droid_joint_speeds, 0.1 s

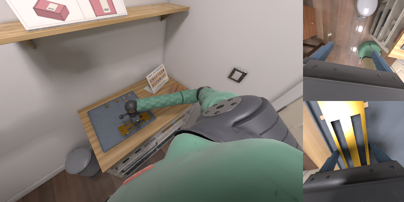R joints 31 51 -64 123 49 -89 -24, 528 -205 28, 0 0 -100, 100 -4 0, 92. L joints -9 83 2 128 80 -89 38, 522 507 284, 0 0 -100, 0 -100 0, 110. Torso joints 828. Base. Head -38 49. Camera 120 -46 784, 51 -41 -76, -62 -78 0

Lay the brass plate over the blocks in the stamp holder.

[0.00, 0.00, 0.00, -0.01, 0.00, -0.01, 0.00, 0.36, 0.00, 0.00, 0.00, 0.00, 0.00, 0.00, 0.00, 0.00, 0.000, 0.000, 0.000, 0.00, 0.00, 0.00]
